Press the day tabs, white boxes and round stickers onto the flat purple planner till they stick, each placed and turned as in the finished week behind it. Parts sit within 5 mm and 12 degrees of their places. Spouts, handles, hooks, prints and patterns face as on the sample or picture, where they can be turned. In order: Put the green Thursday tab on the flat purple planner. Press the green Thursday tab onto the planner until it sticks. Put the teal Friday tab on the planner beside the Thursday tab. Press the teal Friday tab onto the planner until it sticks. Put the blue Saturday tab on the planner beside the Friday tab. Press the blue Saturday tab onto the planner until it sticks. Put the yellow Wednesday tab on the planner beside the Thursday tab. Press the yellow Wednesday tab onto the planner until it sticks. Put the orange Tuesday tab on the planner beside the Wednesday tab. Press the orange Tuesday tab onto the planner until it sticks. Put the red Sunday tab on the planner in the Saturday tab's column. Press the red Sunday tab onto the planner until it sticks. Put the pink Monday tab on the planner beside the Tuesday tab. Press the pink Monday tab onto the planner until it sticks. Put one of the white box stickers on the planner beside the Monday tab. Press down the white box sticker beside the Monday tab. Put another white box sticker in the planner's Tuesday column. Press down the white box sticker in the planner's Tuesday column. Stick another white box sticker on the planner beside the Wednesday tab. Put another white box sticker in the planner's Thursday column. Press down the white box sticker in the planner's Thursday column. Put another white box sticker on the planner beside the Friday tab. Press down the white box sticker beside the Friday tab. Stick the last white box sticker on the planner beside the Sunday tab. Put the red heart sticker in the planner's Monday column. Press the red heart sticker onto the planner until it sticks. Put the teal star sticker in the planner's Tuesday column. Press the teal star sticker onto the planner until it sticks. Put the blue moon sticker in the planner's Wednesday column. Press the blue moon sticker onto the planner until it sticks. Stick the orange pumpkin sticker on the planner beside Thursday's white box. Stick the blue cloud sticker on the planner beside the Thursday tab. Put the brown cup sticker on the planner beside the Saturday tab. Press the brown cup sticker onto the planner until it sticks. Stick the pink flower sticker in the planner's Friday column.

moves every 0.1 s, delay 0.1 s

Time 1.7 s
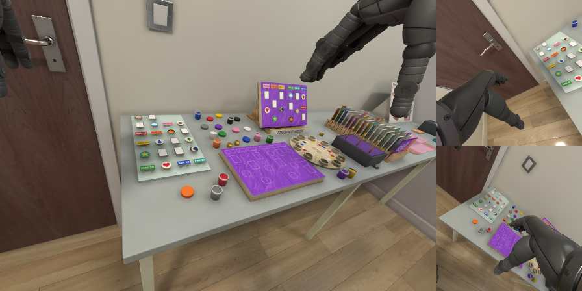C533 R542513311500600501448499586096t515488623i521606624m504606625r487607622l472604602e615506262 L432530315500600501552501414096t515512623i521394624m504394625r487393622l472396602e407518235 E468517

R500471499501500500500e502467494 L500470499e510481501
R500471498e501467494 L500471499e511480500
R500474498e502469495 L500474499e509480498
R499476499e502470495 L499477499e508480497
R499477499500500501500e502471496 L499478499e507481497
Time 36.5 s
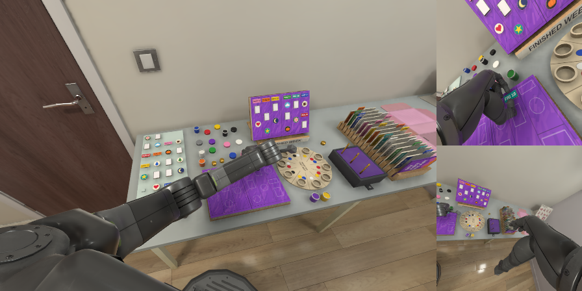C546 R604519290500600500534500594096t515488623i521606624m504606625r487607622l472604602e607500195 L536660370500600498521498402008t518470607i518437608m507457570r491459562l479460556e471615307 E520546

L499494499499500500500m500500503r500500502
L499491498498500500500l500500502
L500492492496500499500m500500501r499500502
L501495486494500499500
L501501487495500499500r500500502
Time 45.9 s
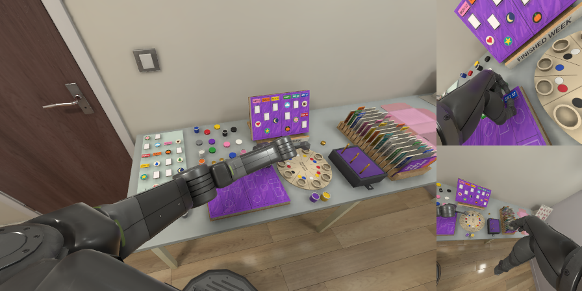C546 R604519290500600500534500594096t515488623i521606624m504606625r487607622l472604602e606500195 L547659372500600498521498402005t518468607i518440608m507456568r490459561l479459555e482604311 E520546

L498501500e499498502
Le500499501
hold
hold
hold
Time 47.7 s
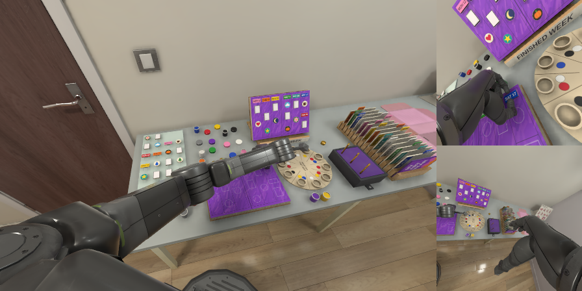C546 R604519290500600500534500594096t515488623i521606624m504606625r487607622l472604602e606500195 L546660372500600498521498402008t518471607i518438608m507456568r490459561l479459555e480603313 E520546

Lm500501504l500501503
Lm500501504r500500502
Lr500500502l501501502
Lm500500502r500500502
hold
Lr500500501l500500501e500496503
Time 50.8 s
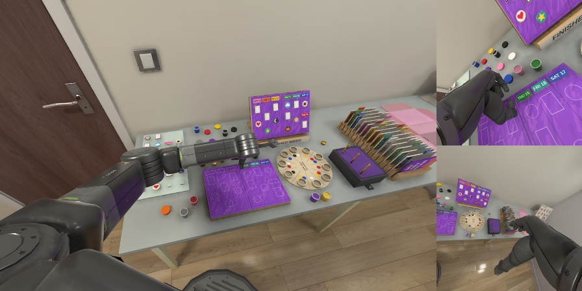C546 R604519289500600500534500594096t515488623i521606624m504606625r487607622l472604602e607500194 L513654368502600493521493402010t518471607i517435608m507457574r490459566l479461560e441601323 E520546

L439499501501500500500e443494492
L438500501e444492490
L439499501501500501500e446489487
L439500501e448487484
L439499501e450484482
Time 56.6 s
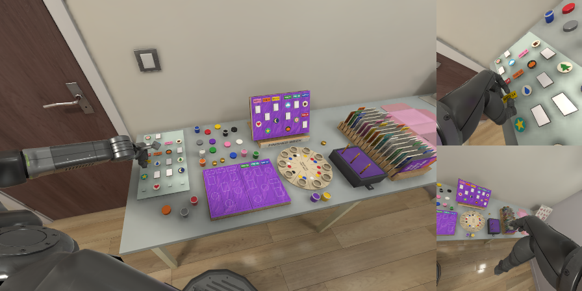C546 R605519289500600500534500594096t515488623i521606624m504606625r487607622l472604602e608500195 L423654369500600498521498402004t518468606i518440608m507457569r490459561l479460555e378572295 E520546

L555498498
L558500497
L559499497
L558499497
L559500496
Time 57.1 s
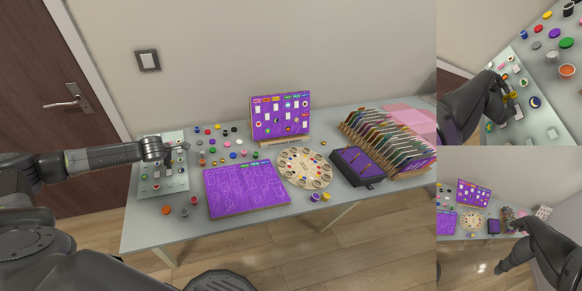C546 R605519289500600500534500594096t515488623i521606624m504606625r487607622l472604602e607500194 L451654368500600498521498402004t518468606i518440608m507457569r490459561l479460555e390585305 E520546

L558499496e538524523
L558499497e541521523
L557500497
L557501496
L557500496
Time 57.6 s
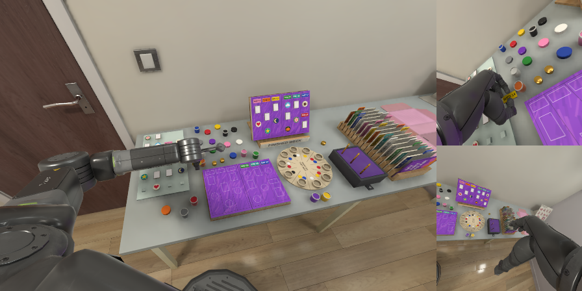C546 R605519289500600500534500594096t515488623i521606624m504606625r487607622l472604602e607500194 L480654366500600498521498402004t518468606i518440608m507457569r490459561l479460555e410597315 E520546

L557500496
L554500497e549510513
L550501497e546507510
L541505498e539506506
L530510497
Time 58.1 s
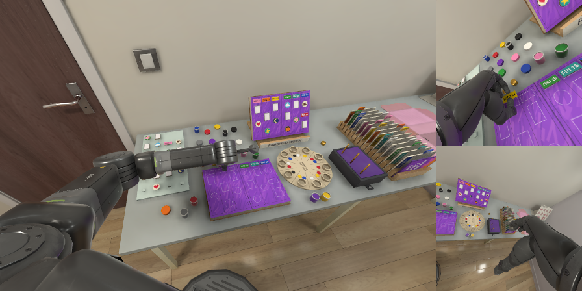C546 R604519289500600500534500594096t515488623i521606624m504606625r487607622l472604602e607500194 L505655364500600498521498402004t518468606i518440608m507457569r490459561l479460555e433602321 E520546

L515512499
L505511500
L499508500
L499504500
hold
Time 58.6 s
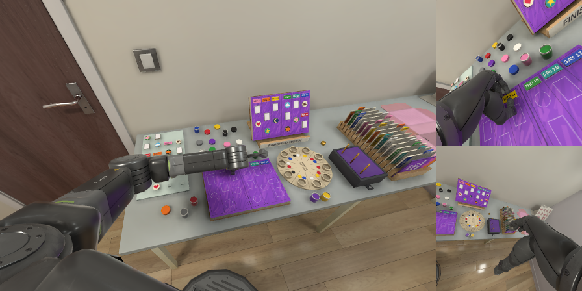C546 R604519289500600500534500594096t515488623i521606624m504606625r487607622l472604602e607500194 L510659364500600498521498402004t518468606i518440608m507457569r490459561l479460555e438605320 E520546

hold
hold
hold
hold
L497500499
hold
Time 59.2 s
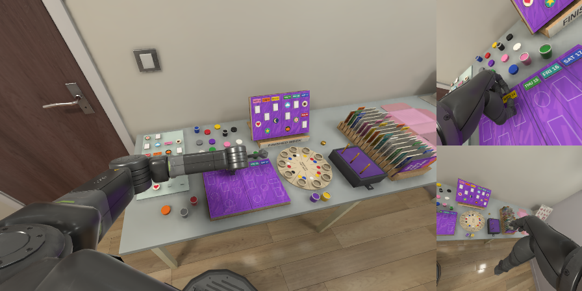C546 R604519289500600500534500594096t515488623i521606624m504606625r487607622l472604602e607500194 L510660364500600498521498402004t518468606i518440608m507457569r490459561l479460555e438605320 E520546

hold
L499499500
hold
hold
Lt499500500i500502499
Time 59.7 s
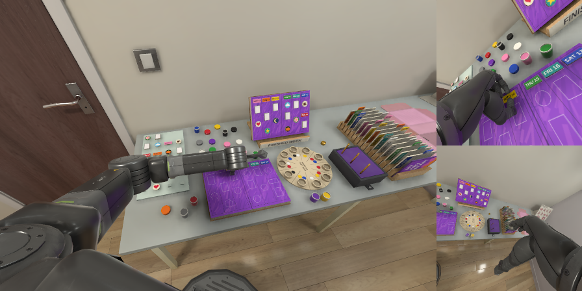C546 R604519289500600500534500594096t515488623i521606624m504606625r487607622l472604602e607500194 L509660364500600498521498402004t518468606i518440608m507457569r490459561l479460555e437605320 E520546

L499500500t501500500i500501500
Lt500501500i500499500
Lt500502500i500498500
Lt500503500i500497500
Li500496500m500500502r500500502l500501501
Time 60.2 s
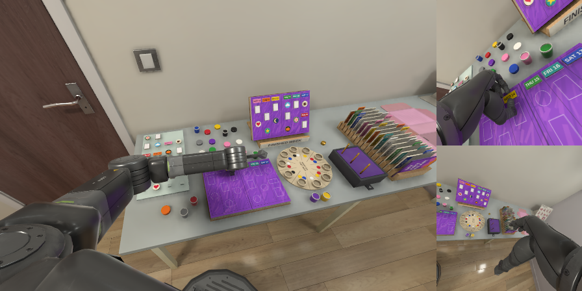C546 R604519289500600500534500594096t515488623i521606624m504606625r487607622l472604602e607500194 L509660364500600498521498402007t518470606i518438608m507457569r490459561l479460555e437605320 E520546

L499499500t500501500m500500504r500501503l500501502
L499497500l500501503
L499494500499500500500m499500503r500500502l500500502
L500491499498500500500r500500502l500500502
L501492493496500499500m500500501
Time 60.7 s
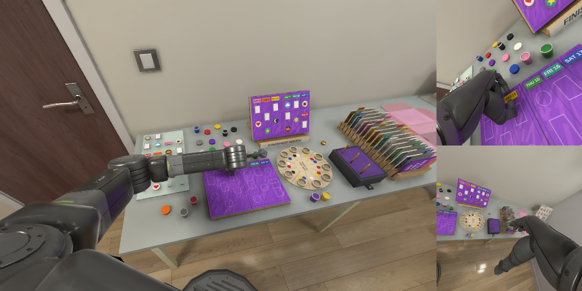C546 R604519289500600500534500594096t515488623i521606624m504606625r487607622l472604602e607500194 L509658364500600497521497402009t518471606i518435608m506457573r490459565l479461558e437604320 E520546

L503496487494500498500
L502501488m500500501r500500501
L501504493
L500505497
L500506499
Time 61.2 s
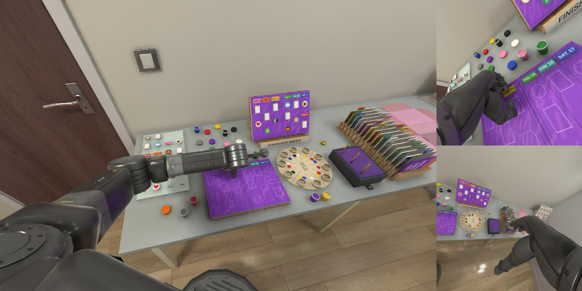C546 R604519289500600500534500594096t515488623i521606624m504606625r487607622l472604602e607500194 L510658359502600492521491403009t518471606i518435608m506457574r490460566l479461559e437605320 E520546

L499505500
L499505500i499500500
Li499499500
hold
hold
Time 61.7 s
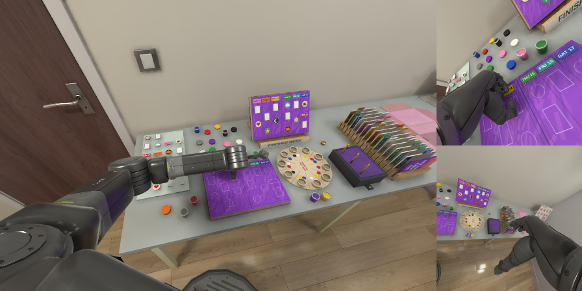C546 R604519290500600500534500594096t515488623i521606624m504606625r487607622l472604602e607500195 L510659360502600492521492403009t518471606i518436606m506457574r490460566l479461559e437606320 E520546

L499498499i499498502
L496492500
L485486505i499498502e487490505
L472483509i500500501
L458487514501500500500i500501500
L450494515i500501499
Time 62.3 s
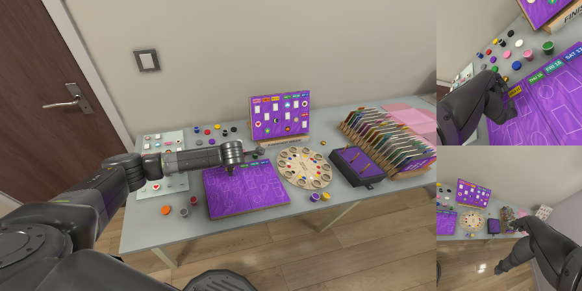C546 R604519289500600500534500594096t515488623i521606624m504606625r487607622l472604602e607500194 L503654362502600492521492403010t518471606i517434609m506457574r490460566l479461559e428602320 E520546

L445498517501500501500
L444499517e456485491
L445500518501500500500e458483489
L445500518501500500500e460482487
L446499517501500500500e463482486
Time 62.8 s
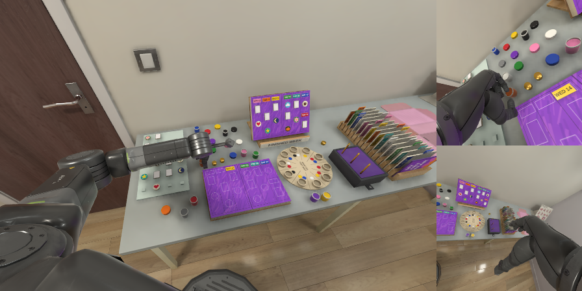C546 R605519289500600500534500594096t515488623i521606624m504606625r487607622l472604602e607500194 L479654369501600494521493402010t518471606i517435608m506457574r490460566l479461559e411596316 E520546

L445499517502500500500
L445499517
L445500518
L445499518501500501500
L446500517502500501500
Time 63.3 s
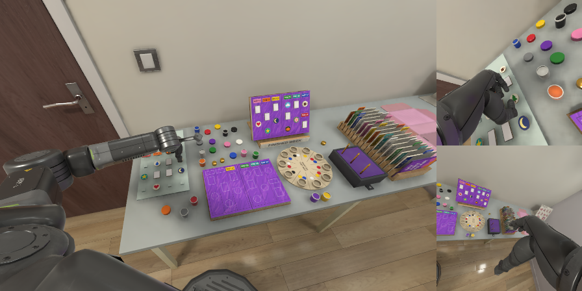C546 R605519289500600500534500594096t515488623i521606624m504606625r487607622l472604602e607500194 L449654379501600495521495402010t518471606i517435608m506457574r490460566l479461559e392586307 E520546

L449501516
L454504515
L464511512501500500500e493493495
L477517508
L489517504
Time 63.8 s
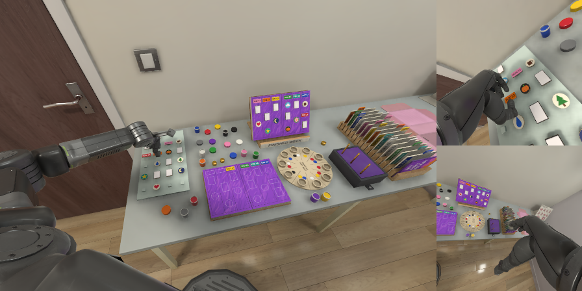C546 R605519290500600500534500594096t515488623i521606624m504606625r487607622l472604602e608500195 L427657386501600497521497402010t518471606i517435608m506457574r490460566l479461559e387582303 E520546

L497513501
L501507500
L501504500
hold
hold
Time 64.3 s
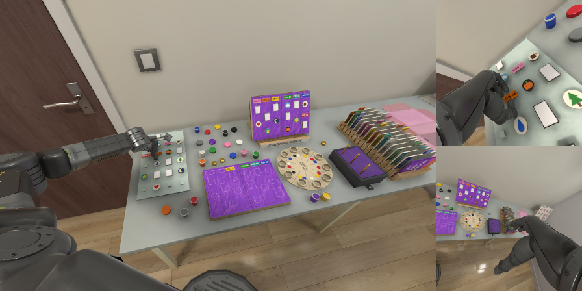C546 R605519290500600500534500594096t515488623i521606624m504606625r487607622l472604602e608500194 L425662387501600498521498402010t518471606i517435608m506457574r490460566l479461559e388584303 E520546

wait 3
L502499500
hold
L502499500
hold
hold
Lt500495500i501505500
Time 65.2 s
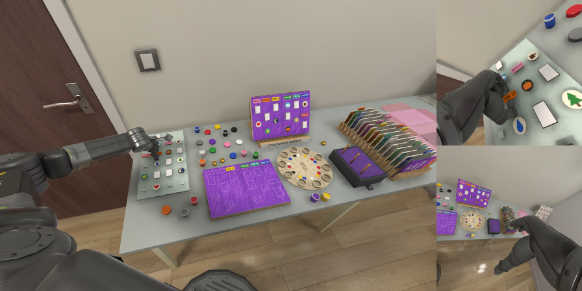C546 R605519290500600500534500594096t515488623i521606624m504606625r487607622l472604602e608500194 L425662387500600498521498402010t518471606i517435608m506457574r490460566l479461559e388584304 E520546

hold
Li501505500
Lt499502500i500505500
Lt500502499i500501499
Lt500500499i500502499m500500498r500500499l500500499
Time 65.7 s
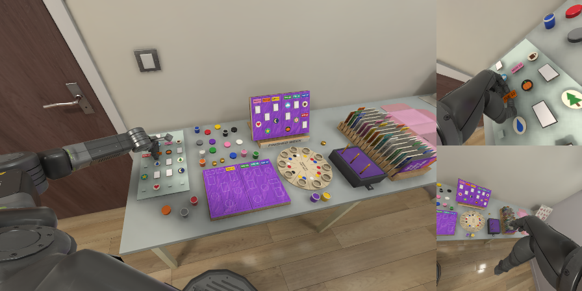C546 R605519290500600500534500594096t515488623i521606624m504606625r487607622l472604602e608500194 L425662387500600498521498402005t517469607i518440608m506457574r490460566l479461559e388584304 E520546

Lt500499499m500500497r500500497l500500498
Lt500498499i500502499m500500497l501500497
Li500503499m500500497r500500497
L500498499m500500497r500500497l500499498
L500496499
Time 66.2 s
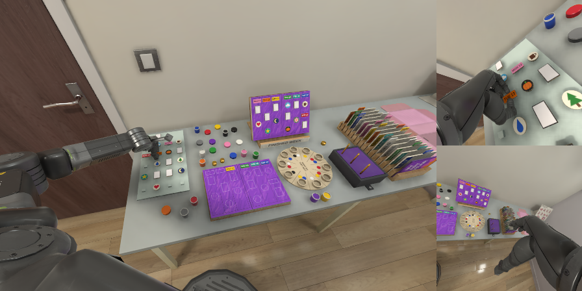C546 R605519290500600500534500594096t515488623i521606624m504606625r487607622l472604602e608500194 L425662387500600498521498402004t518468606i518440608m506457570r490460562l479461556e388584304 E520546

L500493500m500499498r499499498
L501490501
L501488501
L501489500
hold
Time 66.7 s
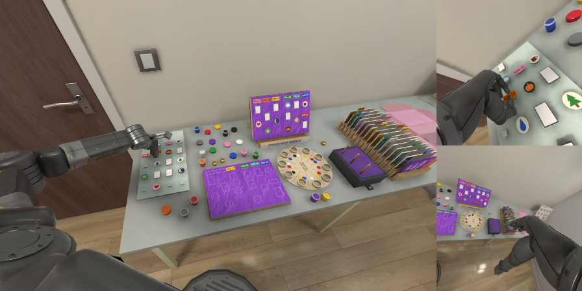C546 R605519290500600500534500594096t515488623i521606624m504606625r487607622l472604602e608500194 L426658387500600498521498402005t518468606i518440608m506456568r490459560l478460555e387582303 E520546

hold
hold
L503494499
L508490497
L522489493
L536493488
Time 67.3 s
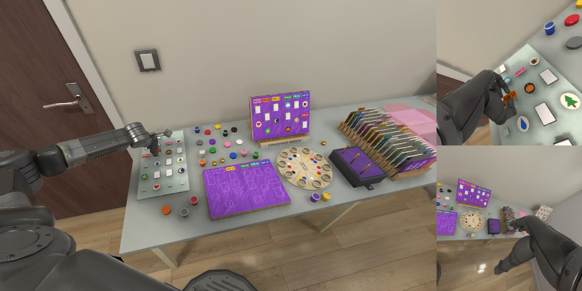C546 R605519290500600500534500594096t515488623i521606624m504606625r487607622l472604602e608500194 L427655386500600498521498402005t518468606i518440608m506456568r490459560l478460555e387581303 E520546

L550496484
L556498481
L558499480e522516515
L558499480e526517516
L558499480e530519516
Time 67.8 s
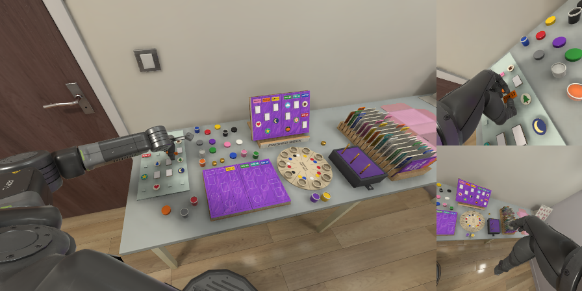C546 R605519289500600500534500594096t515488623i521606624m504606625r487607622l472604602e607500194 L452654377500600498521498402005t518468606i518440608m506456568r490459560l478460555e396589309 E520546

L559500480e534521516
L557500480e537520515
L558500480e541519515
L556500481e543518513
L552502482e542517510
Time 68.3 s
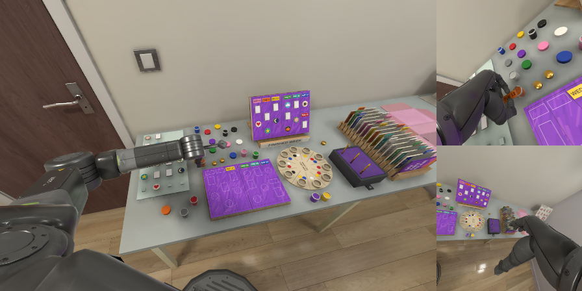C546 R604519289500600500534500594096t515488623i521606624m504606625r487607622l472604602e607500194 L481654368500600498521498402005t518468606i518440608m506456568r490459560l478460555e414599317 E520546

L544505485e537514507
L533509488
L518512493
L507512497
L501509500
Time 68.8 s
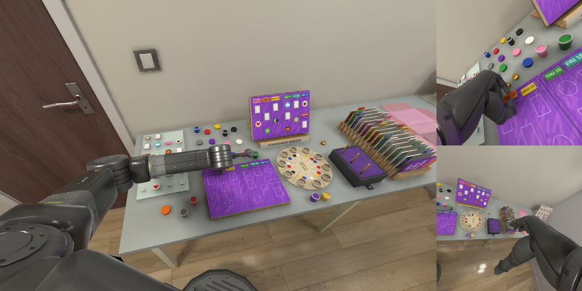C546 R604519289500600500534500594096t515488623i521606624m504606625r487607622l472604602e607500194 L498657362500600498521498402005t518468606i518440608m506456568r490459560l478460555e426604318 E520546

L499504501
hold
L499500500
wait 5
L498500500
hold
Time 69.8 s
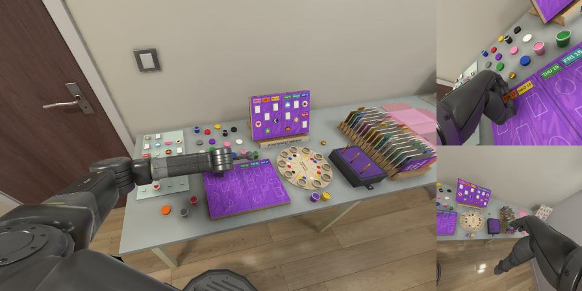C546 R604519289500600500534500594096t515488623i521606624m504606625r487607622l472604602e607500194 L498659362500600498521498402005t518468606i518440608m506456568r490459560l478460555e427604318 E520546

hold
hold
Lt500499500i500502499
L500500500t499500500i500501500
Lt500501500i500499500
